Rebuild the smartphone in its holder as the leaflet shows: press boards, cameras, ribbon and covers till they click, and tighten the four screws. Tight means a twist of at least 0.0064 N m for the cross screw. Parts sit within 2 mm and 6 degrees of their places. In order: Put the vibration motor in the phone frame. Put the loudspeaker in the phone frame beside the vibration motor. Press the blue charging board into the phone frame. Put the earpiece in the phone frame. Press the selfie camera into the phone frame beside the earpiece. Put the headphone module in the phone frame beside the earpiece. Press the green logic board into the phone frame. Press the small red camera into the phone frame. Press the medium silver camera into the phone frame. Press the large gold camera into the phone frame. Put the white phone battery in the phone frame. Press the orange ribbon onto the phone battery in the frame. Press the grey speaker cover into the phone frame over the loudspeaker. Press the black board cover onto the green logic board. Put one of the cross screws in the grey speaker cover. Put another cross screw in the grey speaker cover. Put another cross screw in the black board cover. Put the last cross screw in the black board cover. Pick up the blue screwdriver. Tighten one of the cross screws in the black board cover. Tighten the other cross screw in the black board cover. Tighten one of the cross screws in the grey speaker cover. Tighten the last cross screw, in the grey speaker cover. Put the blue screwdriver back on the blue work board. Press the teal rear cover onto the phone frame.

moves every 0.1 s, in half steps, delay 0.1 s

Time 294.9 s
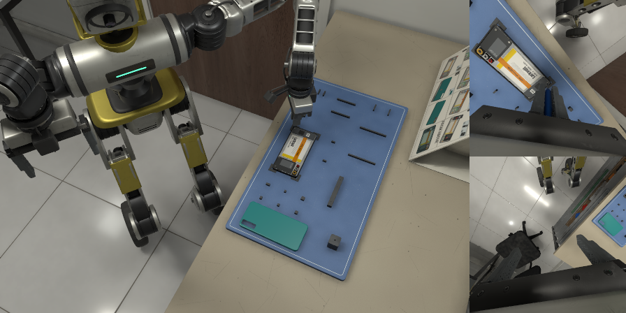C556 R413668365500600500592500540110e348631390 L533747447500600500473500596012e537682518

L500500500500386500500e500502498
L500500500500384500500
L500500500500384500500
L500500500500386500500e500502498
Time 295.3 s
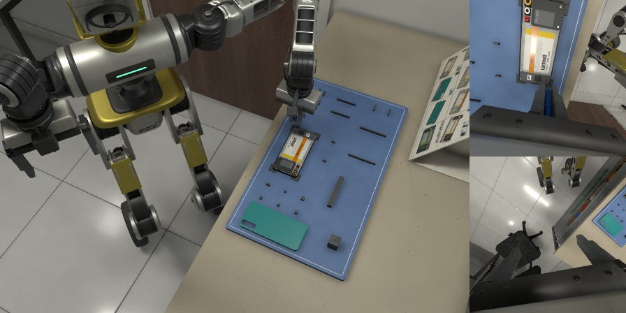C556 R413668365500600500592500540110e348631390 L533747447500600500408500540012e537682518

L500500500500386500500
L500500500500386500500
L500500500500384500500e502506502
L500500500500384500500
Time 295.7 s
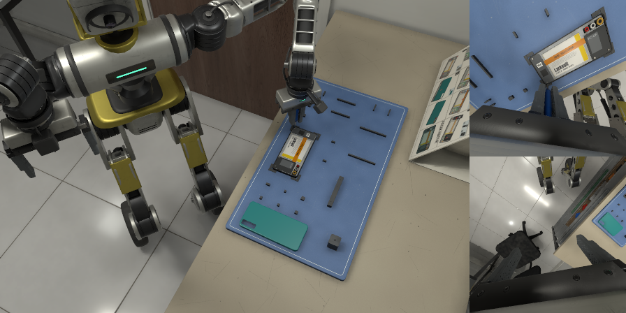C556 R413668365500600500592500540110e348631390 L533747447500600500411500455012e537682518

L502500500500386500500
L500500502500386500500
L500498500500384500500
L500500500500384500500
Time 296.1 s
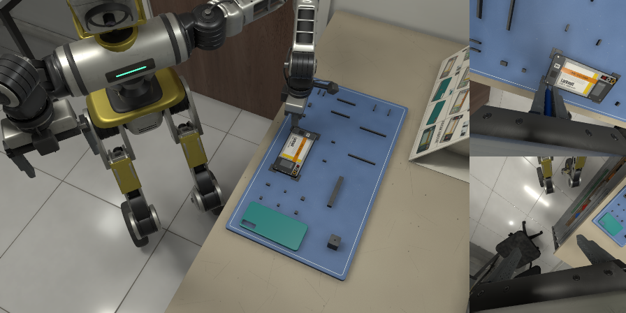C556 R413668365500600500592500540110e348630390 L533747447500600500478500402012e537683518

L500500500500386500500e500506500
L500500500500386500500
L500500500500392500500
L498506502500434500500
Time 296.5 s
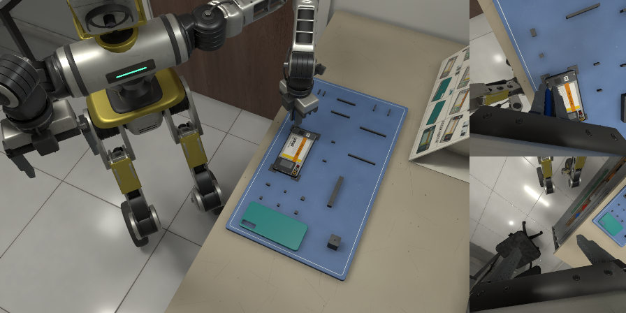C556 R413668365500600500592500540110e348631390 L533747447500600500562500421012e537683518

L498510502500486500500
L500506500500546500500
L500506500502594502500
L500506500502612502500e502504498
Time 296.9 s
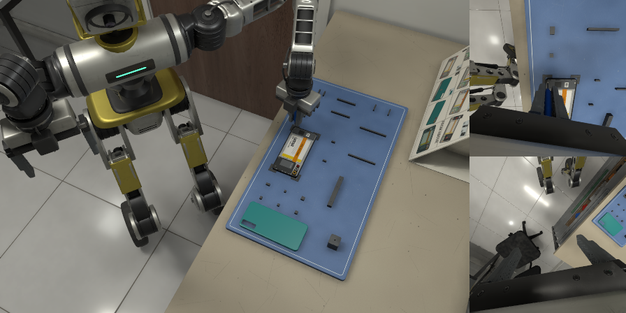C556 R413668365500600500592500540110e348631390 L533748447501600500572499431012e537682518

L500506500500616500500
L500506500498618500500
L500506498500618500500
L500506498500618500500e502504500
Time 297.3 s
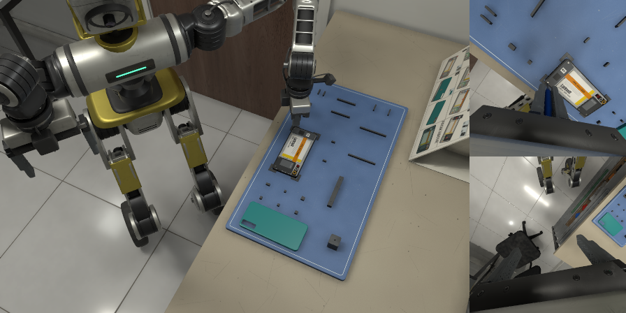C556 R413668365500600500592500540110e348631390 L533748447500600500494500400012e537682518

L500506498500618500500
L500506498500616502500
L500506498500616502500
L500506500500618500500
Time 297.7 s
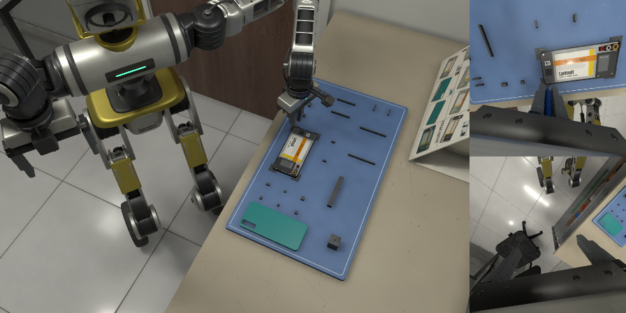C556 R413668365500600500592500540110e348630390 L533748447500600500419500441012e538682518

L498506500498618500500e498504500
L498506500500616502500
L498506498500616502500
L498506500500616502500
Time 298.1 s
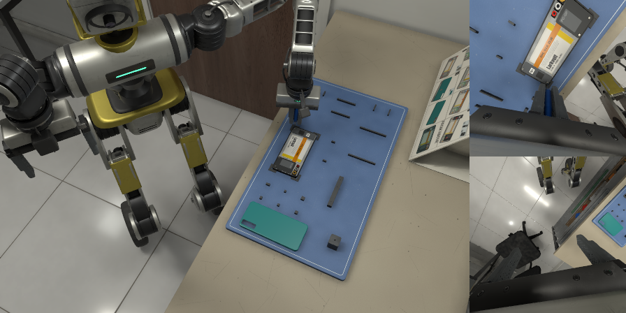C556 R413668365500600500592500540110e348631390 L533748447500600500403500526012e538683518

L500506500500616502500
L500506500500616502500e500502500
L500506500500618500500
L498506500500618500500
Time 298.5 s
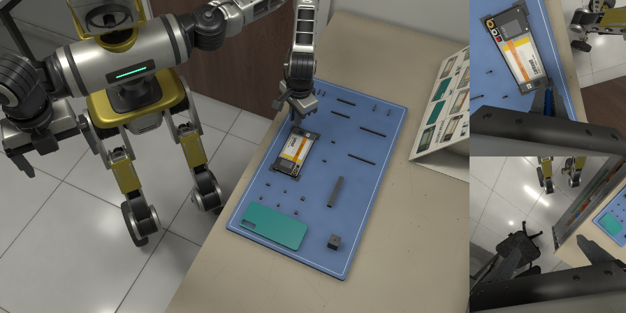C556 R413668365500600500592500540110e348631390 L533748447500600500458500591012e538682518

L500506500500616502500
L500506500500616502500e500504502
L500506500500616502500
L498506498500616500500
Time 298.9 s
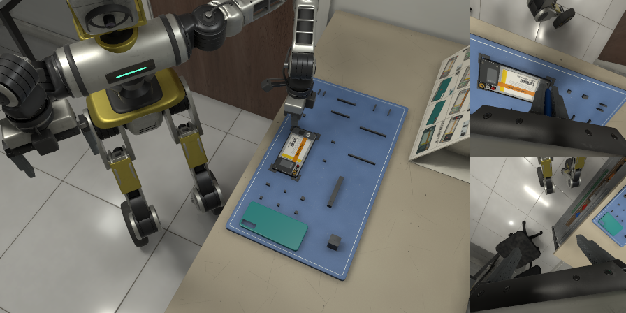C556 R413668365500600500592500540110e348631390 L533748447500600500544500590012e537682518

L498506498500608500500
L498506500500568502500
L500504500500524502500
hold
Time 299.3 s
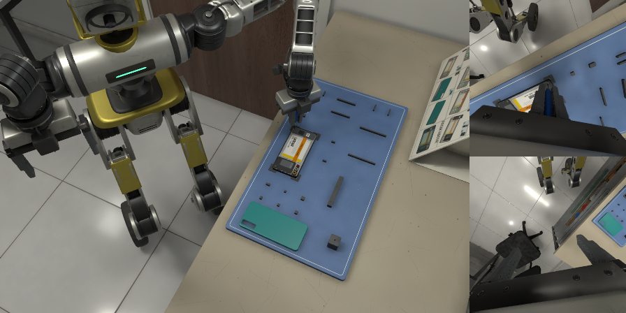C556 R413668365500600500592500540110e348631390 L533748447500600500593500537012e537682518

hold
L500502500500494500500
L500502500500488500500
L500502500500484500500
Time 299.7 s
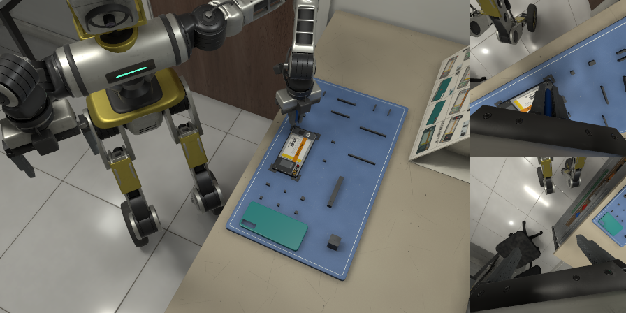C556 R413668365500600500592500540110e348631390 L533748447500600500593500537012e537681518

L500502500500482500500
L500500500
L500498500
hold
